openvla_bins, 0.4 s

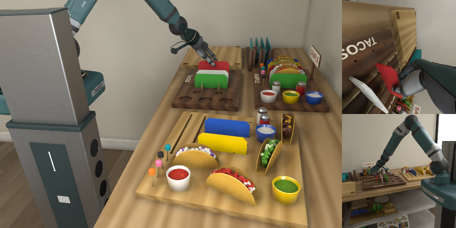R 188 -223 1263, 63 77 3, 34 -32 88, 0, tips 16 38 125, 21 53 122, 5 52 121. Base. Camera 495, -6 -88 -46

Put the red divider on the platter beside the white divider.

128 134 131 128 128 128 0 128 128 128 128 128 128 128 128 128 128 128 128
